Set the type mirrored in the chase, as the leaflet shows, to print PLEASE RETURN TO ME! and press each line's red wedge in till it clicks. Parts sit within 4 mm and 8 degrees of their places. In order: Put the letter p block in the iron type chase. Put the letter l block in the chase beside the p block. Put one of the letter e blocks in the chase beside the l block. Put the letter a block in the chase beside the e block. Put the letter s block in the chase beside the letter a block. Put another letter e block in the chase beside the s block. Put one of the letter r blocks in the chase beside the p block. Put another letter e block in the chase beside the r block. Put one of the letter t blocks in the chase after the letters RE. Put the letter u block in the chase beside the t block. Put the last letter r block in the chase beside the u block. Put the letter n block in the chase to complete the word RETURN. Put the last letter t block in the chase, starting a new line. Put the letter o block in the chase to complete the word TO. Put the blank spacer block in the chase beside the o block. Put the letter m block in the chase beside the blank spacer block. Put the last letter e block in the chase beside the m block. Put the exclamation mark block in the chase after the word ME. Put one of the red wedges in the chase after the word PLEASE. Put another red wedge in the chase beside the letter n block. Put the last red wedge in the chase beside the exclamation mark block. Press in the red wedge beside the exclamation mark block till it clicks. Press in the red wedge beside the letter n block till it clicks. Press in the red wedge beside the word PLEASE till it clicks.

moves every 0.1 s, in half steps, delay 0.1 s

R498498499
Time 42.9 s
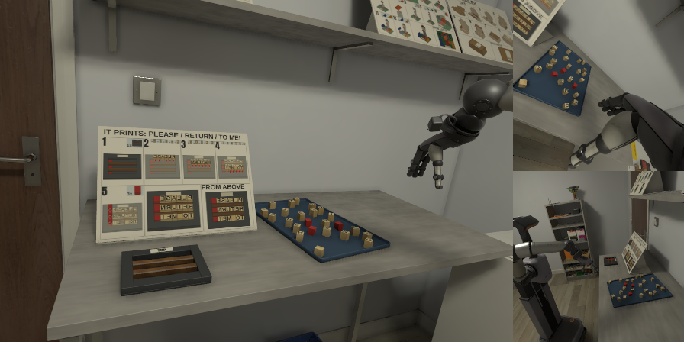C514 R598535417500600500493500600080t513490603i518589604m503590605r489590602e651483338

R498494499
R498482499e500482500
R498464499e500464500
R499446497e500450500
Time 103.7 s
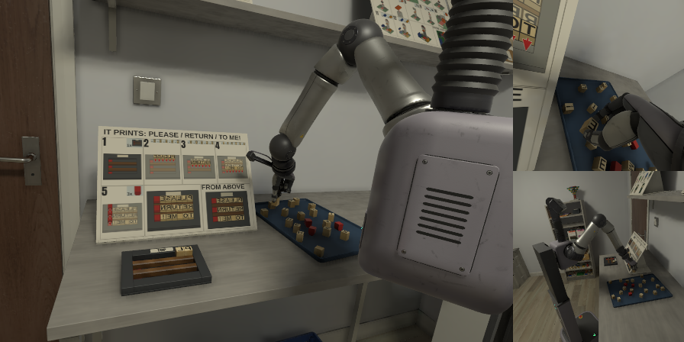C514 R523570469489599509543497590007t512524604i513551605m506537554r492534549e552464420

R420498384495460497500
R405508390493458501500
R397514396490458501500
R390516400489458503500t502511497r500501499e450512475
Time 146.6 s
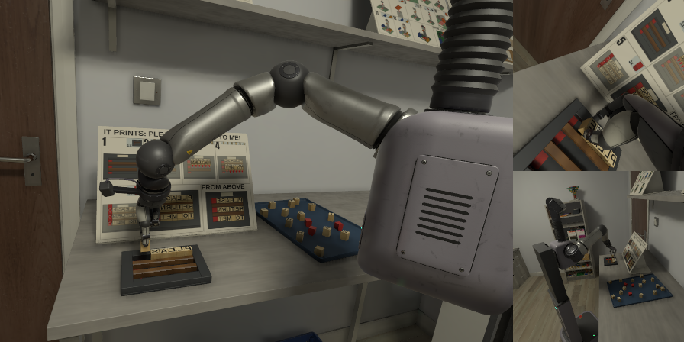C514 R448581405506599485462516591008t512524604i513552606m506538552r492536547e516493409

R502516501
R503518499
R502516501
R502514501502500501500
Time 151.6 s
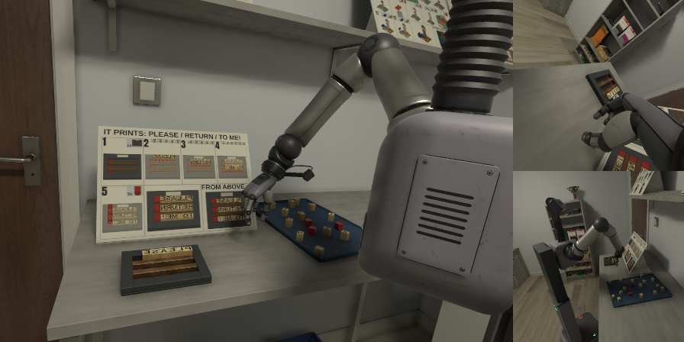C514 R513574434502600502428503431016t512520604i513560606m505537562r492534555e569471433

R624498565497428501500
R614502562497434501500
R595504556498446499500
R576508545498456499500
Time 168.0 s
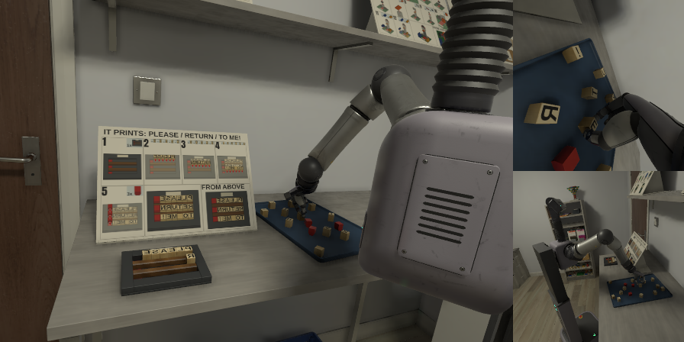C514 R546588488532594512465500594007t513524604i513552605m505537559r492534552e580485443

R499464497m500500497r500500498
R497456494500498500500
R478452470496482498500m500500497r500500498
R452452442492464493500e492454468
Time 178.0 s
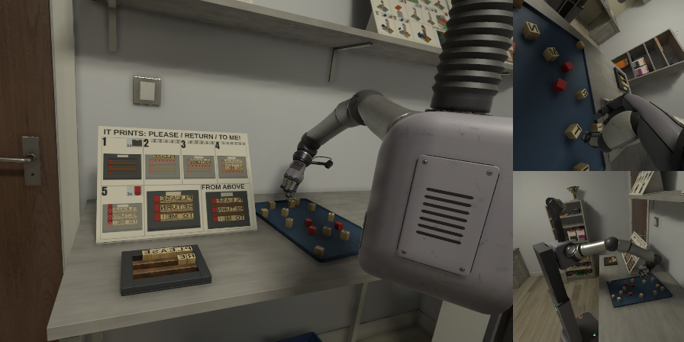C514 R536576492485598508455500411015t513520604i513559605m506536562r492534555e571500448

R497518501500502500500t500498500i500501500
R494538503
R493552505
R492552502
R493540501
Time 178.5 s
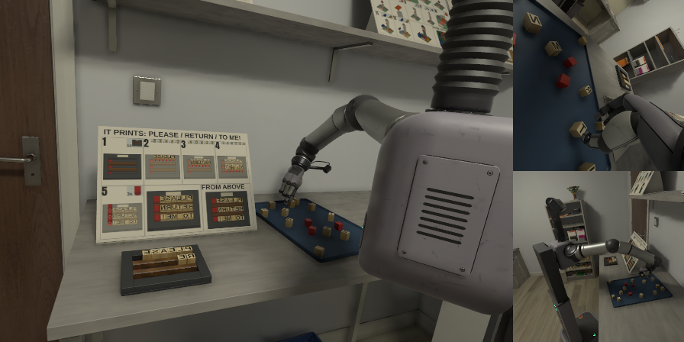C514 R535583493485599507454500411017t513518604i513560605m506536562r492534555e568507449

R496526500
R498514499
R499508497
hold
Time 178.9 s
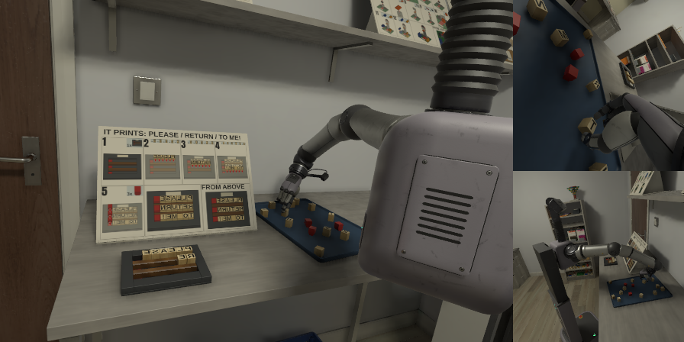C514 R534588494485599508454500411017t513518604i513560605m506536562r492534555e567510450

hold
R499498497
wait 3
Rt500504500i500497500
Ri500496500
Rt500504500
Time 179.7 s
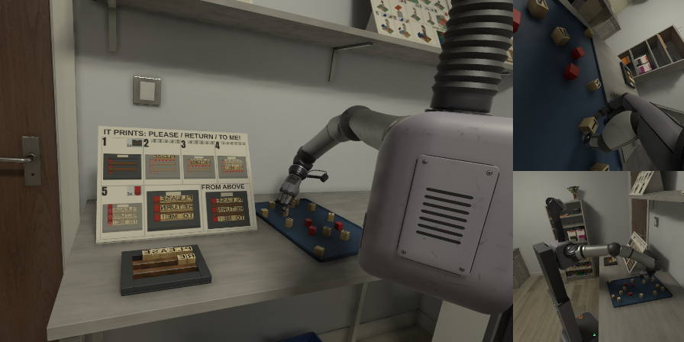C514 R534589494485599508454500411014t513521604i513558605m506536562r492534555e567510450

Rt500504500i500496500
Ri500496500
Rt500503500i500496500
Rt499503500i500496500
Rt500502500i501498500
Rt500506498i501494498m500500499r500500499
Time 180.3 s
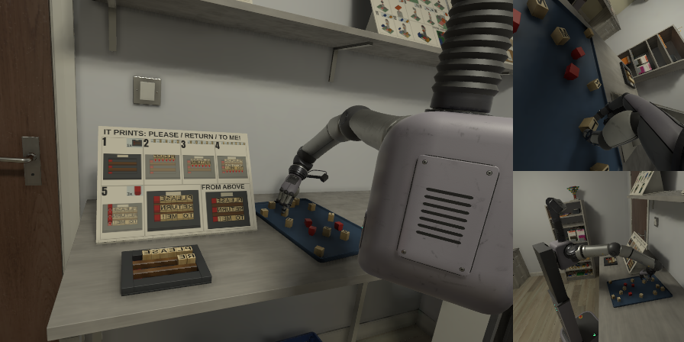C514 R534589493485599508454500411008t513524605i513554606m506536562r492534555e567510450

Rt501510497i502490497m500500497r500500497
R499496497t501510497
R499488497t501511497i501489497m500500497
R501478498m500500497r500500498
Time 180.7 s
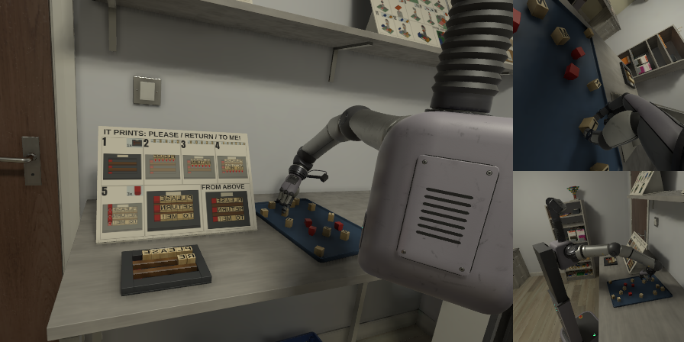C514 R534588494485599508454500411007t513525604i513553605m506537559r492534553e567510450

R501464498r500500498
R500454496500502500500m500500497r500500498
R493448483500510496500
R488444468501522494500m500500498r500500498
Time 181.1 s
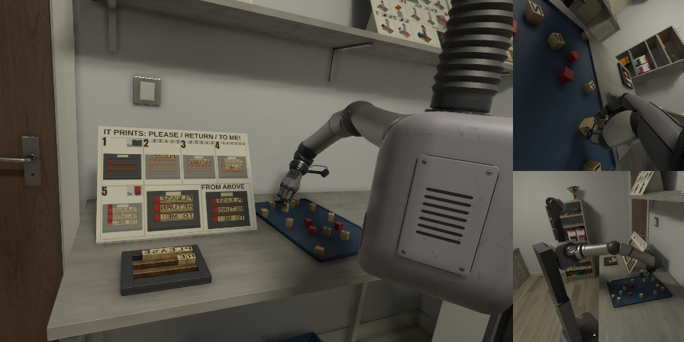C514 R534581493485599508452500412007t513525604i513553605m506537556r492534550e569504449

R478448447499536488500m500500498e519398469
R471454427499550486500
R463462409496562482500m500501498r500501498
R453468397496572482500
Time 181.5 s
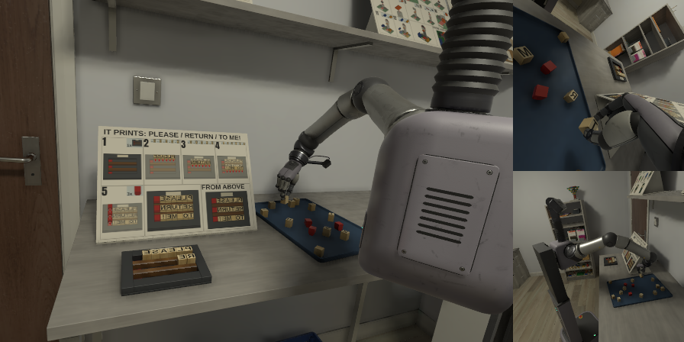C514 R529573482496599510430505428007t513525604i513553605m506537554r492534549e572485443

R445472388492576485500
R437478384492578489500
R428482381490578493500r499501499e472430435
R421486382491580495500e470442438
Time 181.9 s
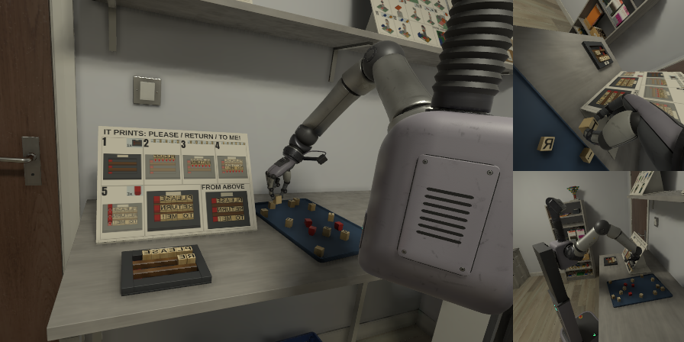C514 R520569465507600506408509463007t513525604i513553605m506538553r492535547e569469431

R415492384494578499500e471456448
R412494389496576503500
R416498398500570504500
R420498409503564506500
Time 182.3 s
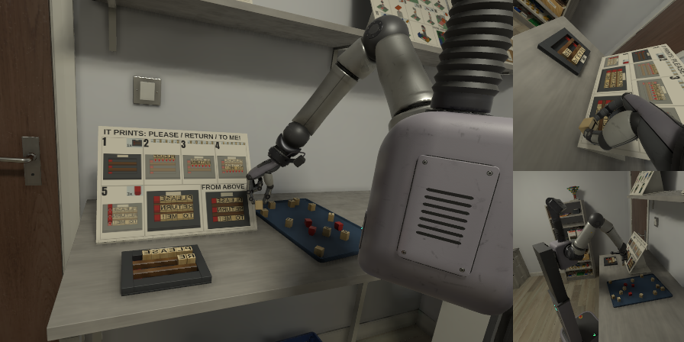C514 R505568445508600499401508509007t513525604i513553605m506538553r491536547e564463424

R423500415506558506500
R423500420508558507500
R417504419512560507500
R409506412516566509500
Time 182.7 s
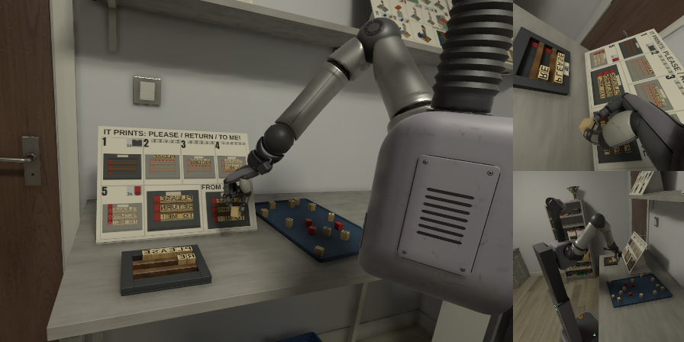C514 R489569428505600500413504550007t513525604i513553605m506538553r491536547e556467426

R404514405521570507500
R402520399524570506500e340540397
R411530400526566503500e350558387
R425538407527558501500
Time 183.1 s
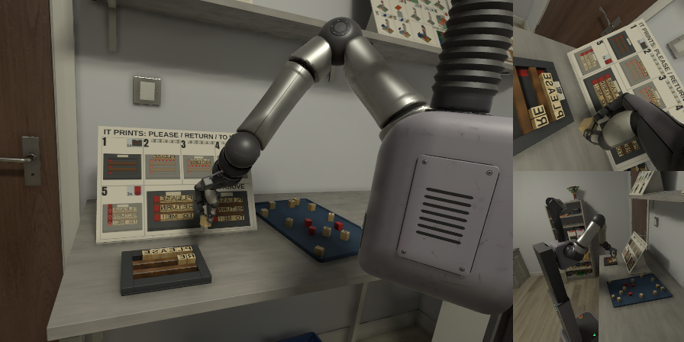C514 R472572412504599513442492581007t513525604i513553605m506538553r491536547e529473410

R445546425522546498500
R464548444514532499500
R480534469509518500500
R491518486
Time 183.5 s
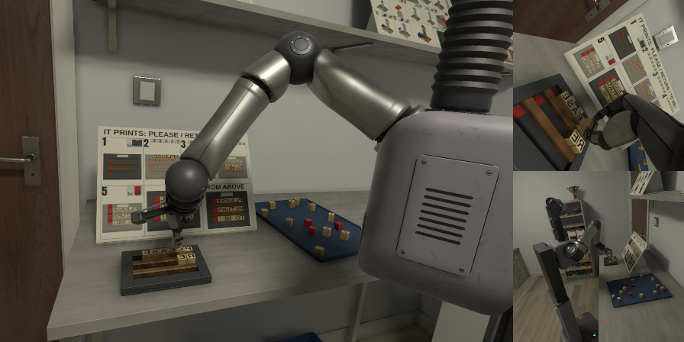C514 R465579402509597521461484591007t513525604i513553605m506538553r491536547e515486396

R499506497
hold
hold
hold
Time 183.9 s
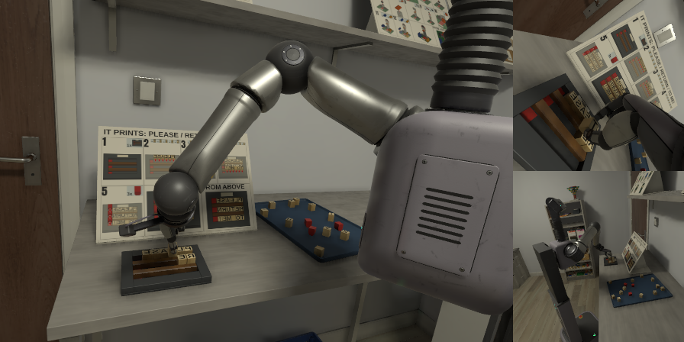C514 R464581401509597522462483591007t513525604i513553605m506538553r491536547e514487395

hold
R501498498501500498500
R501500498
R501508498503502499500
R500514500505504503500e491522504
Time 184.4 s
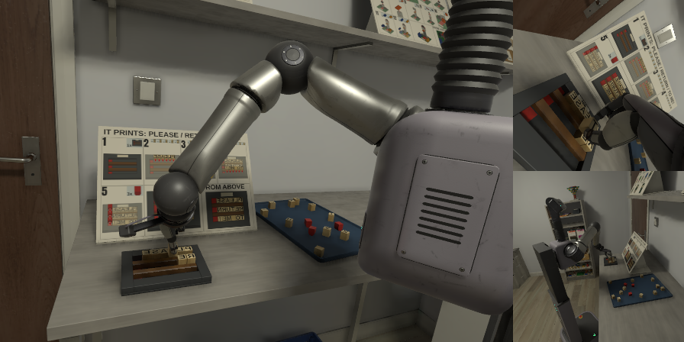C514 R464581401510597523462482591007t513525604i513553605m506538553r491536547e514487395

R500520500t502511497r500501500e489528508
R500520500502504501500e492526511
R500516500500502500500e493520508
R501512498
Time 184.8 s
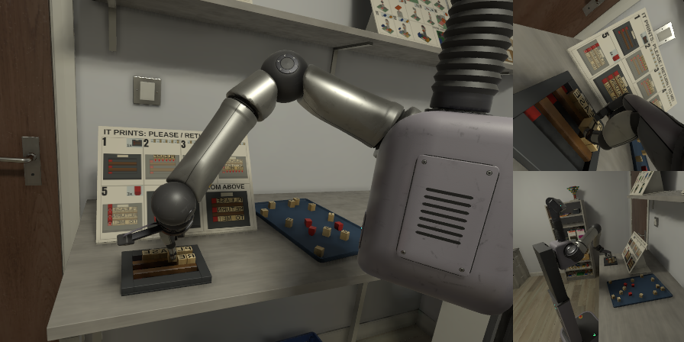C514 R464585401510597524465480592007t513525604i513553605m506538553r491537546e512492397

R504510497496500498500
R504508497492500498500
R504510502485500494500
R501512507480500491500
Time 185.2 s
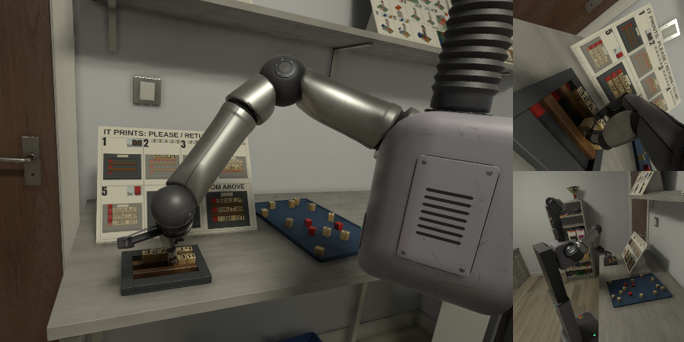C514 R464587401511597520465485592007t514525604i513553605m506538553r491537546e512493399

R500512509478500490500
R501510507481500492500
hold
hold
